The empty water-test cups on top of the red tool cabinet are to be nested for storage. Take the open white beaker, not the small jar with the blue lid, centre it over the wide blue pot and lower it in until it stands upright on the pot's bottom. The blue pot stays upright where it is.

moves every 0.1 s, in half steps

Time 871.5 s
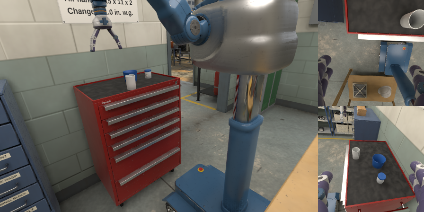C522 R530480593419545463450481585126t500425646i512574647m488574647e628427549 L429506480502600496580501561126t500575645i512426647m488426647e479430413

R504498495 L503500494
L511504503503498501500
R506498499 L520516526507496505500
L532530549511496508500
L539540565513496511500
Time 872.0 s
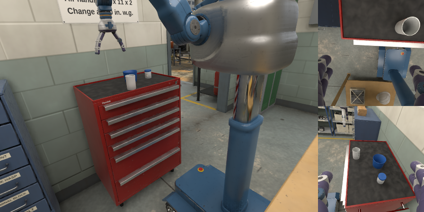C522 R530480593419546463451481585126t500425646i512574647m488574647e628427549 L433510488498600501578501562126t500575645i512426647m488426647e481428417

R506498499 L544548574515496512500
L543550577518496513500
L541552573518496513500
L539556570518496513500
L537560566518496513500
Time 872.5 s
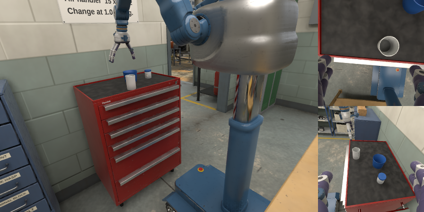C522 R530480593419546463451481585126t500425646i512574647m488574647e628427549 L443524509486598514576502565126t500575645i512426647m488426647e490421437

L534562561517496511500
L530560552516498509500
L523554540513498507500
L513538520
L505516504
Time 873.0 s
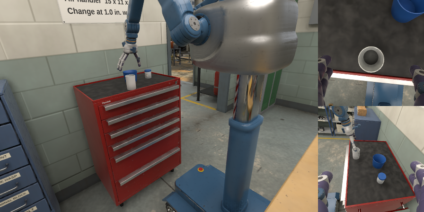C522 R530480594419545463451481585126t500425646i512574647m488574647e628427549 L449538521479595522575501567126t500575645i512426647m488426647e496422457

L502502495
L501498493
hold
hold
hold
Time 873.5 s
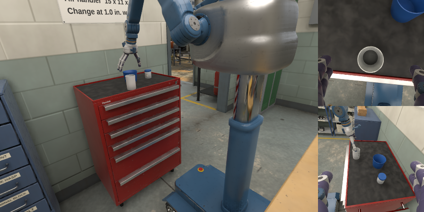C522 R530480593419545463451481585126t500425646i512574647m488574647e628427549 L449538521480595523575500566126t500575645i512426647m488426647e496422457

L501496493
hold
hold
L501498493
hold
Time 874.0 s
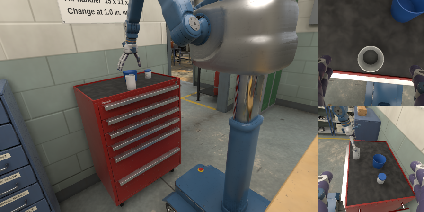C522 R530480593419545463451481585126t500425646i512574647m488574647e628427549 L449537520480595523575500566126t500575645i512426647m488426647e496422457

L500504496t500494500i500507500m500507500
L496524497t500488500i500512500m500512500
L492544497t500489500i500511500m500511500
L492552497t500491500i500511500m500511500
L492548497t500493500i500511500m500511500
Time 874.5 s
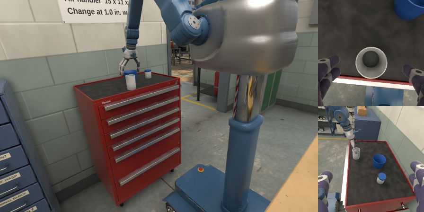C522 R530480593419546463451481585126t500425646i512574647m488574647e628427549 L448546521480595523575500566102t500561646i512442647m488442647e492426461

L495538496t500494500i500511500m500511500
L497528495t500494500i500511500m500511500
L499518494t500493500i500511500m500511500
L498512492t500493500i500511500m500511500
Lt500492500i500511500m500511500
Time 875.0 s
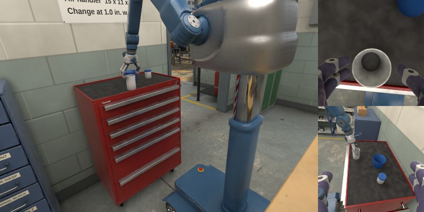C522 R530480593419545463451481585126t500425646i512574647m488574647e628427549 L447553522480595523575500566075t500551646i512459647m488459647e488430465

Lt500491500i500510500m500510500
Lt500491500i500505500m500505500
Lt500491500i500504500m500504500
Lt500490500
Lt500499499i500503499m500503499
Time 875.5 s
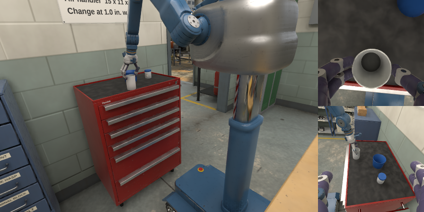C522 R530480593419545463451481585126t500425646i512574647m488574647e628427549 L447553522480595523575500566058t500540646i512465647m488465647e488430465

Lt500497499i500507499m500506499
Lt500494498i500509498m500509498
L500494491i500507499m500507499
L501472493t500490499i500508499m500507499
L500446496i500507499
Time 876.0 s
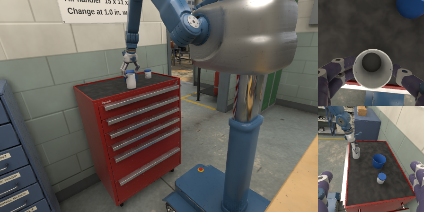C522 R530480593419546463450481585126t500425646i512574647m488574647e628427549 L447549522480595523575500566057t500541645i512467646m488467646e489429464

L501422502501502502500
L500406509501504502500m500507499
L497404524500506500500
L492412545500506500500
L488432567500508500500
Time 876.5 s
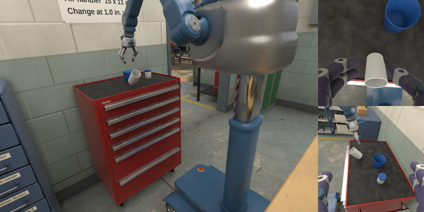C522 R531480593419546463451481585126t500425646i512574647m488574647e628427549 L445527530480595524578500563044t500534645i512473646m488472646e499421459

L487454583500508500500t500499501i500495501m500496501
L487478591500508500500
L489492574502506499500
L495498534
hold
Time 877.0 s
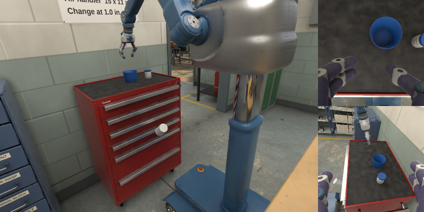C522 R530481594419545463451482585126t500425646i512574647m488574647e628427549 L443523547482595524581500559049t500534646i512468647m488468647e501427472

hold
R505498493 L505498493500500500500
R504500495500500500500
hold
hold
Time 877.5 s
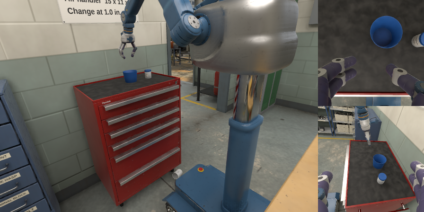C522 R530481593419545462450481585126t500425646i512574647m488574647e628427549 L443523547482595524581500559049t500534646i512468647m488468647e501427472

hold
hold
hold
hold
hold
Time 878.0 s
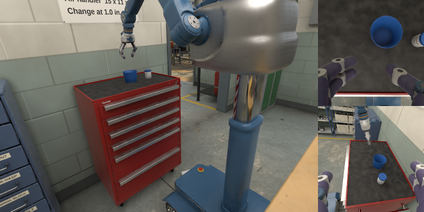C522 R530481593419545462450481585126t500425646i512574647m488574647e628427549 L443523547482595524581500559049t500534646i512468647m488468647e501427472

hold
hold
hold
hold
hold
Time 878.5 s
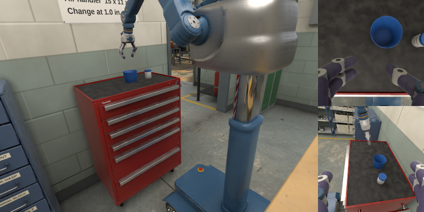C522 R530481593419545462450481585126t500425646i512574647m488574647e628427549 L443523547482595524581500559049t500534646i512468647m488468647e501427472

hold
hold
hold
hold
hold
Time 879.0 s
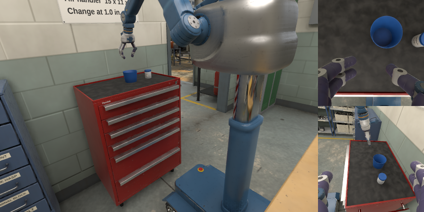C522 R530481593419545462450481585126t500425646i512574647m488574647e628427549 L443523547482595524581500559049t500534646i512468647m488468647e501427472

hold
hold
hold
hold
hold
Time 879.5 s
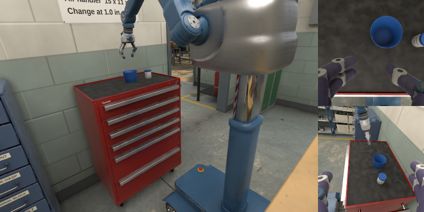C522 R530481593419545462450481585126t500425646i512574647m488574647e628427549 L443523547482595524581500559049t500534646i512468647m488468647e501427472

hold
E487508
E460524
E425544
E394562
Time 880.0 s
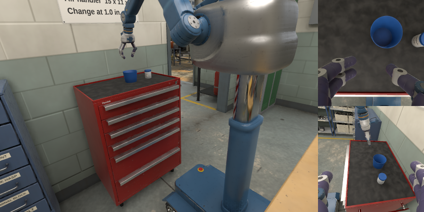C522 R530481593419545462450481585126t500425646i512574647m488574647e628427549 L443523547482595524581500559049t500534646i512468647m488468647e501427472

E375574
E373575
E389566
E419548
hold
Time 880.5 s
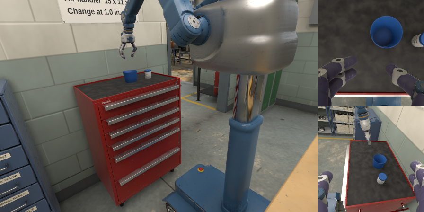C522 R530481593419545462450481585126t500425646i512574647m488574647e628427549 L443523547482595524581500559049t500534646i512468647m488468647e501427472

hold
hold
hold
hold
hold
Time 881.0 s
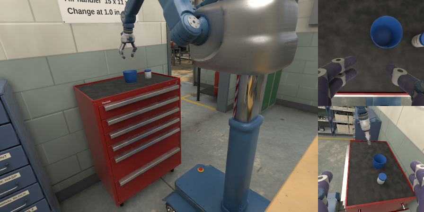C522 R530481593419545462450481585126t500425646i512574647m488574647e628427549 L443523547482595524581500559049t500534646i512468647m488468647e501427472

hold
R520522487498502493500t500510500i500490500m500490500 L521508473497500497500t500510500i500489500m500489500
R536548477497504489500t500512500i500488500m500488500 L538520449492500493500t500522500i500477500m500478500
R551568469494506484500t500511499i500489499m500489499 L552526430488500490500t500532500i500471500m500471500
R558580465494508479500t500508499i500490499m500490499 L562532418486498490500t500530500i500469499m500469499
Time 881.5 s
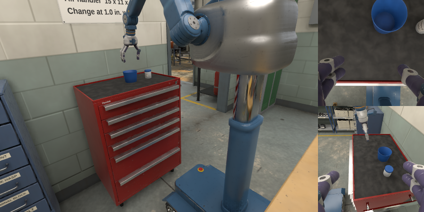C522 R537492588422551463451488586106t500438646i512560647m488560647e635429550 L450528536487597519581500559101t500560647i512442648m488443648e503424469

R561588464494508477500t500506500i500489500m500489500 L565536413486498490500t500518500i500479499
R561590464495508476500t500506500i500488500m500488500 L563538414484498489500t500508499m500489499
R556590464493506475500t500506500i500495500m500495500 L560540417485500487500t500505499
R552594463493506475500t500507500i500495500m500495500 L560544417485500487500t500503499m500499500
R551598463493506475500t500508500 L560546417485498487500
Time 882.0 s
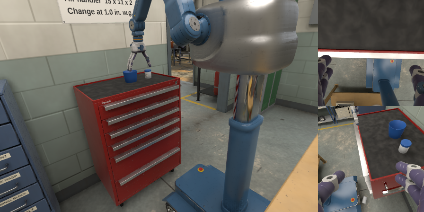C522 R548514581430562464455501589086t500447646i512549647m488549647e650440554 L465538516496600507580499560126t500575646i512426646m488426647e507420464

R553598461493506475500t500500501i500496500m500496500 L560546415484498489500
R553598461493506473500t500510500i500487499m500487499 L560548416484500489500
R549596462493506473500t500503500i500499500m500499500 L559548419485500487500
R545600461493506475500t500506499i500497500m500497500 L559552419485498487500
R540600464495506476500t500498499i500505500m500505500 L557554421485498487500
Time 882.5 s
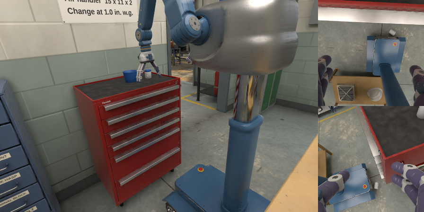C522 R557544571443574463462517591070t500455646i512542646m488542646e652450561 L482553492507599493579499561126t500575646i512426646m488426647e505421464

R535602465495506476500 L553554426484498489500
R532598468495506476500t500498500 L546548436488500490500
R528600469495508476500 L538540449490500493500
R521600471496508478500 L528530460492500493500
R514602473496508478500 L517516478
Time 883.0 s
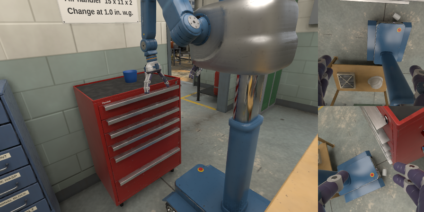C522 R560572564457582462473528592075t500453645i512545646m488545646e629452571 L492564479515597483579499562126t500575646i512426646m488426647e498427470

R503604474496508478500
R497602474495508480500 L503500497
R495602474495506480500
R493606473497506482500
R489606474497506489500
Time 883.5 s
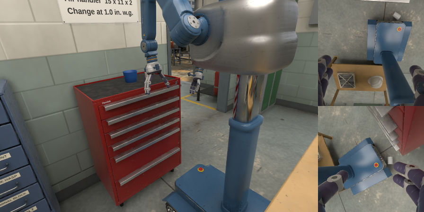C522 R559600558472587460483537591075t500453645i512545646m488545646e593466575 L492564478515597483579499562126t500575646i512426646m488426647e498427470

R487606473497504495500
R487604473
R487600473
R488594476
R492578479
